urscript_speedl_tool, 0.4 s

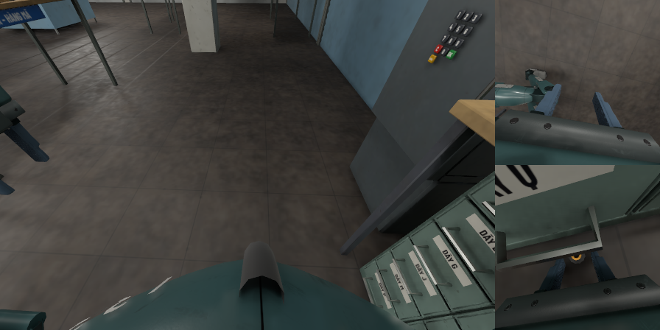R 437 922 -48, 49 87 -2, -5 0 -100, 49. L -367 225 208, -1 100 0, 3 0 100, 60. Base. Head 3 46. Camera 943, 0 72 70, 100 0 0

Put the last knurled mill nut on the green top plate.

speedl(in_tool([0.001, 0.001, 0.010, 0.00, 0.02, -0.01]), a=5) # right
rq_move(141) # right
speedl(in_tool([0.000, 0.000, 0.000, 0.00, 0.00, 0.00]), a=5) # left
rq_move(115) # left
set_base([0.000, 0.000, 0.000])
set_head([0.00, 0.00])
